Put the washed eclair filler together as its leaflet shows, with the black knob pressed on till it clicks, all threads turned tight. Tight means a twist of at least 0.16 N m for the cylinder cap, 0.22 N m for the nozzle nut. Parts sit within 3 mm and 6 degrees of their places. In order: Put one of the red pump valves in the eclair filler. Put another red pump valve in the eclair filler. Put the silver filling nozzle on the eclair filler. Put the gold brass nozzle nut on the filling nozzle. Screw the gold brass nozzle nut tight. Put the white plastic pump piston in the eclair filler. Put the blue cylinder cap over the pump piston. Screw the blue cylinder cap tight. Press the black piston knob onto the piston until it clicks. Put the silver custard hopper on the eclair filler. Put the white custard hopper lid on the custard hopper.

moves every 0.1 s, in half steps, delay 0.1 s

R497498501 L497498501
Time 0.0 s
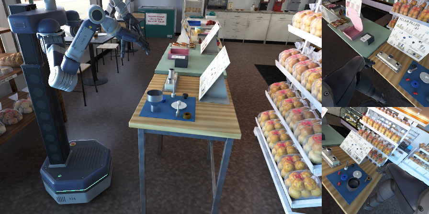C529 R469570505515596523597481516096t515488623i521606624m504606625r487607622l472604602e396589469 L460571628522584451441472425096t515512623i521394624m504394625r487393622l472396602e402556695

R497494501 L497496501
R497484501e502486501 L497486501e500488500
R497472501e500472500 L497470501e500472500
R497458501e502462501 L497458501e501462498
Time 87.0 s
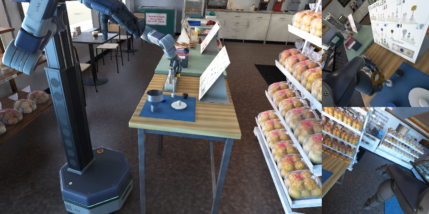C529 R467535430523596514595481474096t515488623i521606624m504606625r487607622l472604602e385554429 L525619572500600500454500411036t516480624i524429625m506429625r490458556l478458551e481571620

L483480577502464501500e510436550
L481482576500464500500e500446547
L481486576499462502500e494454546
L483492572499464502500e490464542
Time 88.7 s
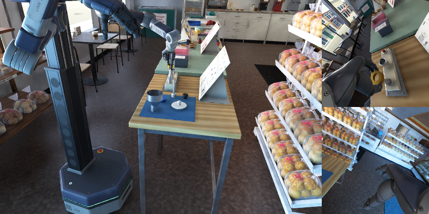C529 R467535430523596514595481474096t515488623i521606624m504606625r487607622l472604602e385554429 L517617607500600501517501401036t515480624i524429625m506429625r490457556l478458550e478551642

hold
hold
L499510502e504494497
L498524504497500501500e507486495
L498532504e506496492
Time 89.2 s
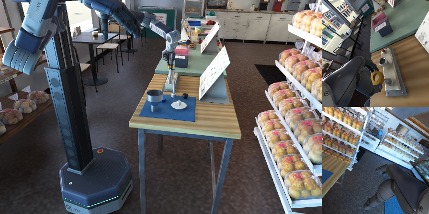C529 R467535430523596514595481474096t515488623i521606624m504606625r487607622l472604602e385554429 L517618607500600500517500401036t514480624i524429625m506429625r490457556l478458550e479551641

L499538502t502478495e503514490
L499550502e502524487
L497558501e501528485
L497552501e501526485
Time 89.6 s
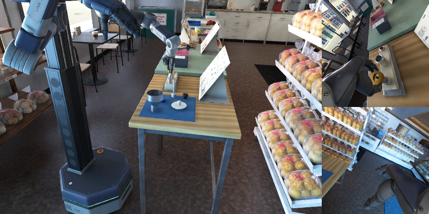C529 R467535430523596514595481474096t515488623i521606624m504606625r487607622l472604602e385554429 L517627607500600500517500401036t515480624i524429625m506429625r490457556l478458550e479553640

L497542501
L497530501
L499520502501506498500
L499512502500544500500
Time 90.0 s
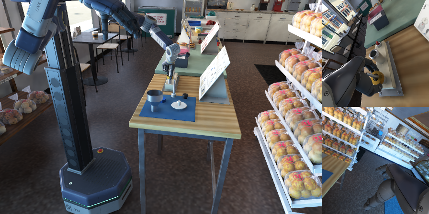C529 R467535430523596514595481474096t515488623i521606624m504606625r487607622l472604602e385554429 L517637607500600500517500401036t515480624i524429625m506429625r490457556l478458550e479558637

L497502501500584500500
L497502501498602499500
L497502501498606499500e477450549
L497502501500606500500
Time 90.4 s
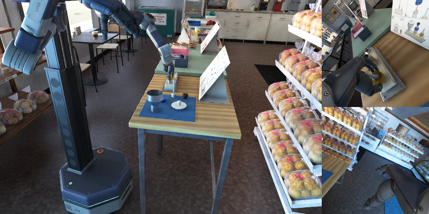C529 R467535430523596514595481474096t515488623i521606624m504606625r487607622l472604602e385554429 L517638608500600500466500406036t515480624i524429625m506429625r490457556l478458550e476553644

L497502501500606500500
L497502501500606500500e450454558
L496502500498606499500
L496502500498606499500
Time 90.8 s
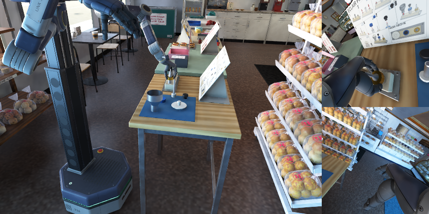C529 R467535430523596514595481474096t515488623i521606624m504606625r487607622l472604602e385554429 L518639607500600500409500458036t515480624i524429625m506429625r490457556l478458550e468542655

L496502500500606500500e480440517
L496502500500606500500
L496502500497606501500
L497502501497606501500
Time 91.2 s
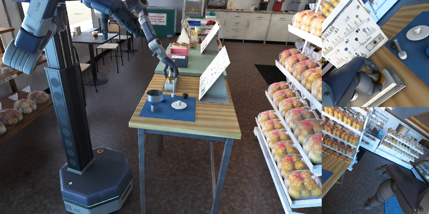C529 R467535431523596514595481474096t515488623i521606624m504606625r487607622l472604602e386554429 L518639607500600501407500536036t515480624i524429625m506429625r490457556l478458550e463529660

L497500501498606499500e523500482
L496500500498606499500e516534490
Re502502501 L496500498500606500500e512562495
L497502501502606501500e517574484
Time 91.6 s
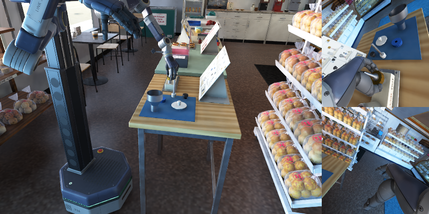C529 R467535430523596514595481474096t515488623i521606624m504606625r487607622l472604602e386554428 L518639607501600499460501592036t515480624i524429625m506429625r490457556l478458550e466529657

L496502503500604500500e530574468
L496502503500604500500
L498502504502604501500
L499502502502606501500
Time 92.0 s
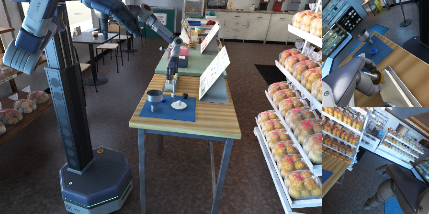C529 R467535430523596514595481474096t515488623i521606624m504606625r487607622l472604602e386555429 L517639607501600499537500593036t514480624i524429625m505429625r490457556l478458550e473543651

L499502502500598500500e551524423
L499502502500562500500
hold
hold
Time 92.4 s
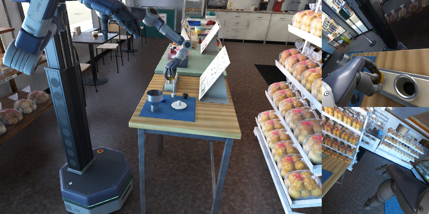C529 R467536430523596514595481474096t515488623i521606624m504606625r487607622l472604602e386555429 L517639607500600499586500551036t515480624i524429625m505429625r490457556l478458550e482546637

hold
Lt502483496i499508498m501509497
L499502502500496500500t501494499i500503499m500503499
L499500502500490500500t500501500i500499500m500499500
